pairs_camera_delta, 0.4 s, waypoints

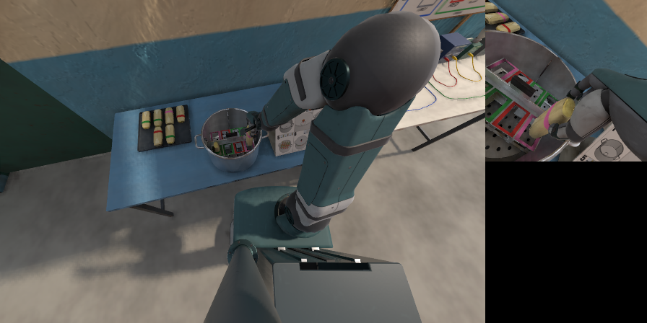R 36 -149 760, -7 42 90, -20 -89 40, 26, tips 15 18 124, 16 75 125, 6 44 65. Base. Head 0 66. Camera 889, 0 -41 -91

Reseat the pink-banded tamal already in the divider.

position x=+2 y=+18 z=+40 rotation rx=+0.0 ry=+0.2 rz=+0.5 grip=-15 thumb thumb_x=+0 thumb_y=+6 thumb_z=-1 index index_x=+0 index_y=-5 index_z=-1 middle middle_x=+0 middle_y=+0 middle_z=+0 | base forward=+0 left=+0 turn_left=+0.0
